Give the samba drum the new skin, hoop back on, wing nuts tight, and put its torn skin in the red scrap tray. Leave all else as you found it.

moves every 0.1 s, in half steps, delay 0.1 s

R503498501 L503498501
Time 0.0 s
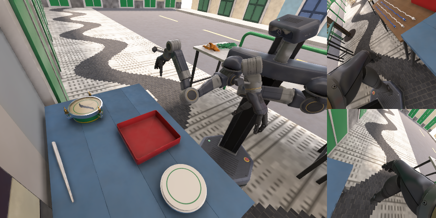C540 R496610490486599495465500594096t515488623i521606624m504606625r487607622l472604602e544614423 L597604365486599502442490581096t515512623i521394624m504394625r487393622l472396602e627601433

R503496501 L503496501
R503488501e500490500 L504490500e499490498
R503476501e500480500 L504478500e500480500
R503468501e500470500 L503468501e500468500
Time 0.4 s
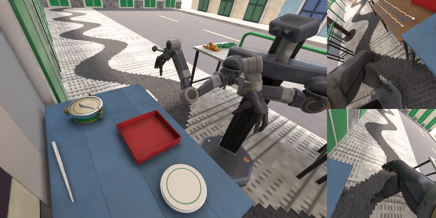C540 R496609490486599495465500594096t515488623i521606624m504606625r487607622l472604602e544613423 L597602365486599502442490581096t515512623i521394624m504394625r487393622l472396602e627600432

R504460500e500464500 L503460501e499462498
R504452500e498456501 L503452501e498456496
R503452501e498458501 L503454501e498456496
R503458501e499462503 L503460501e499460498
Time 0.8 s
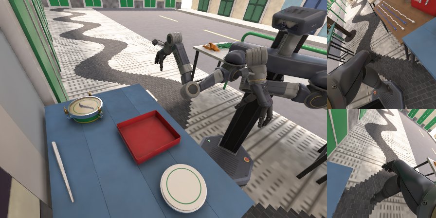C540 R496601490486599495465500594096t515488623i521606624m504606625r487607622l472604602e544605423 L597594365486599502442490581096t515512623i521394624m504394625r487393622l472396602e627591432

R503458501e500460500 L503458501e499460498
R503460501e500462500 L504460500e499462498
R502460499e500462500 L504460500e499462498
R502460499e500464500 L503462501e500462500
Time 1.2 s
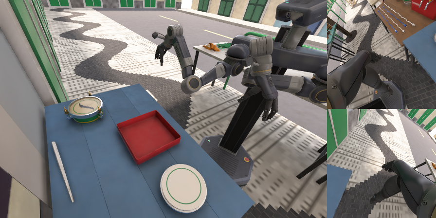C540 R496591490486599495465500594096t515488623i521606624m504606625r487607622l472604602e543596423 L597584365486599502442490581096t515512623i521394624m504394625r487393622l472396602e627583432

R504460500e500464500 L503462501e499462498
R504462500e500466500 L503464501e499464498
R503466501e500468500 L504466500e500466500
R503468501e500470500 L504470500e500470500
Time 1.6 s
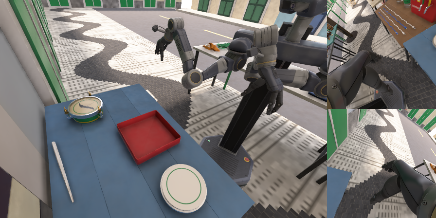C540 R496582490486599495465500594096t515488623i521606624m504606625r487607622l472604602e543587423 L597576365486599502442490581096t515512623i521394624m504394625r487393622l472396602e627574432

R503470501e502470499 L503470501e499470498
R503462501e500466500 L503464501e499464498
R503464501e501466502 L503464501e499464498
R504460500e501462502 L503460501e499462498
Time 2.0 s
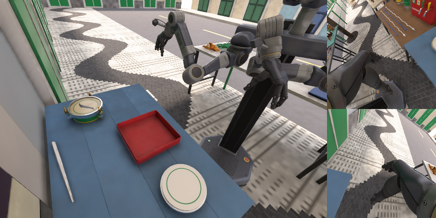C540 R496575490486599495465500594096t515488623i521606624m504606625r487607622l472604602e543580423 L597569365486599502442490581096t515512623i521394624m504394625r487393622l472396602e627567432

R504454500e500458500 L504456500e499456498
R503458501e500460500 L504460500e500458500
R503460501e500462500 L503460501e500460500
R503460501e500462500 L503460501e499462498
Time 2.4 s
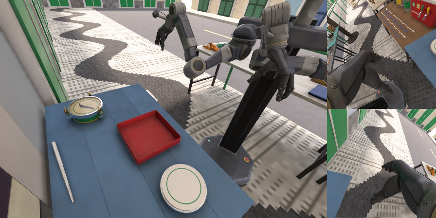C540 R496566490486599495465500594096t515488623i521606624m504606625r487607622l472604602e543571423 L597560365486599502442490581096t515512623i521394624m504394625r487393622l472396602e627558432

R504460500e500464500 L504462500e499462498
R504462500e500466500 L504464500e499464498
R503464501e500466500 L503464501e499466498
R503468501e502468499 L503468501e500468500
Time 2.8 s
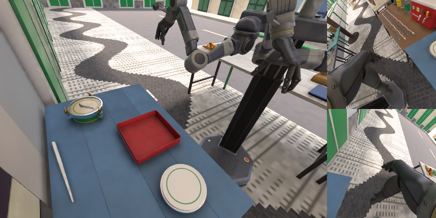C540 R496558490486599495465500594096t515488623i521606624m504606625r487607622l472604602e543563423 L597552365486599502442490581096t515512623i521394624m504394625r487393622l472396602e627550432

R503474501e504474498 L504476500e501472502
R504484500e504484498 L504486500e501482502
L503494501
hold
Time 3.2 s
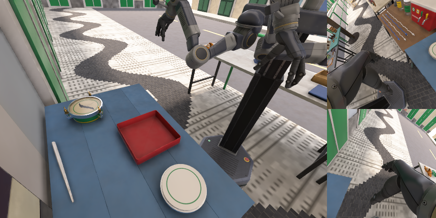C540 R496554490486599495465500594096t515488623i521606624m504606625r487607622l472604602e544557423 L597548365486599502442490581096t515512623i521394624m504394625r487393622l472396602e627544433

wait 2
R504496503
hold
Li498500500m500513500r500505501
Li496500500m500539491r500528499l501515506
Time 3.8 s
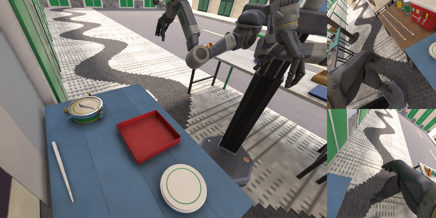C540 R496554490486599495465500594096t515488623i521606624m504606625r487607622l472604602e544557423 L597548365486599502442490581096t515512623i521394624m504394625r487393622l472396602e627544433

Li495500500m501556468r501560478l505546502
Lm502546454r502559452l507563477
Li498500500m502523460r504534448l506547454
Lm501506479r502508467l504518458
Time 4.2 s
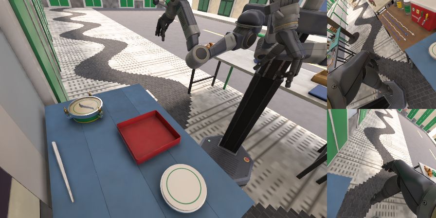C540 R496554490486599495465500594096t515488623i521606624m504606625r487607622l472604602e544557423 L597548365486599502442490581074t515512623i516396624m505451596r488452600l475443603e627544433

Ll500500480
Lr500499497l501500496
Ll501500498
Ri498500500m500487500r500495501 Lr500500499
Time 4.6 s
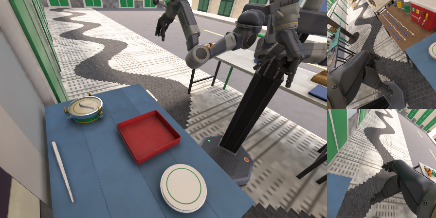C540 R496554490486599495465500594096t515488623i521606624m504606625r487607622l472604602e544557423 L597548365486599502442490581072t515512623i516395624m506457575r490460567l479462563e627544433

Ri496500500m500461491r500472499l501485506 Ll500499497
Ri495500500m501444468r501440477l505454502 Ll500500499
Rm502454454r502442452l507437477 Ll500500499
Ri498500500m502477460r505467448l506453454
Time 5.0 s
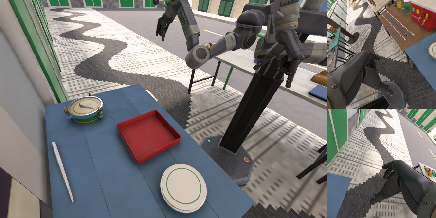C540 R496554490486599495465500594078t515488623i517605624m505556605r485558611l473571608e544557423 L597548365486599502442490581072t515512623i516395624m506457575r490460566l479461560e627544433

Rm501494479r502492471l504482458
hold
Rr500500498l501500496
Rr500500496l501500497
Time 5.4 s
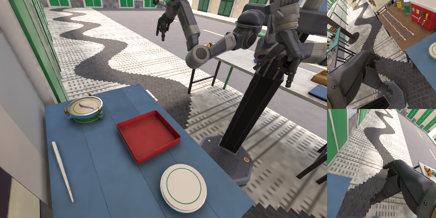C540 R496554490486599495465500594072t515488623i516605624m506544575r490540570l478539562e544557423 L597548365486599502442490581072t515512623i516395624m506457575r490460566l479461560e627544433

L504498498
Rl500500499 L504494494497500504500
Rl500501500 L504492489495500504500e497508488
L504488485493500503500e493512481
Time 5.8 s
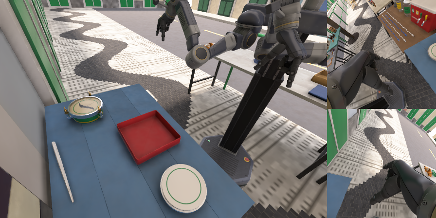C540 R496554490486599495465500594072t515488623i516605624m506543575r490540566l479538560e544557423 L597547364484599501442490581072t515512623i516395624m506457575r490460566l479461560e627544432

L501486479493500503500e492510477
L501484475492500506500e491508476
L502478471488500508500e491510471
L502474466485500509500e490514465
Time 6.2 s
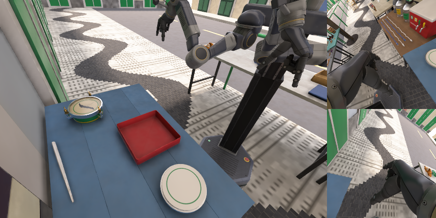C540 R496554490486599495465500594072t515488623i516605624m506543575r490540566l479539560e544557423 L597544358481598495442493581072t515512623i516395624m506457575r490460566l479461560e625546428

L503472463484500508500e491518462
L502470462481502507500e492524455
L502468462479504508500e493524452
L503468459477504507500e496528449
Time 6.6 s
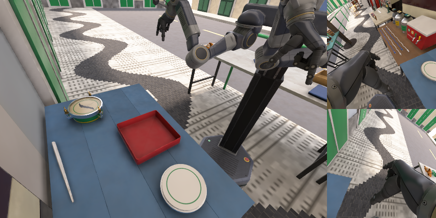C540 R496554490486599495465500594072t515488623i516605624m506543575r490540566l479539560e544557423 L596537350476595482444501583072t515512623i515395624m506457575r490460566l479461560e623550420

L501466460476504505500e497528442
L500464462474506501500e500526438
L499464465471510500500e503528437
L497466466471512498500e507530435
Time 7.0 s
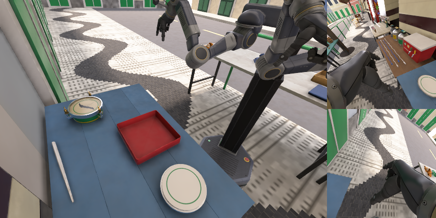C540 R496554490486599495465500594072t515488623i516605624m506543575r490540566l479539560e544557423 L595530340472590465447516583072t515512623i515395624m506457575r490460566l479461560e623556407

L494472469471512494500e512530430
L489478472471512489500e517530428
L486486476470514488500e522532430
L484496479472518482500e528532427
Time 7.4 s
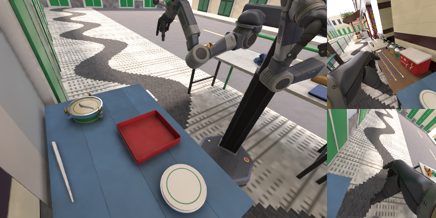C540 R496554490486599495465500594072t515488623i516605624m506543575r490540566l479539560e544557423 L592524333474581448457538582072t515512623i515394624m506457575r490460566l479461560e625563392

L480506481472520478500e534532427
L478520482475520474500e539532428
L475536485477520469500e545530430
L474552488481522465500e551530434
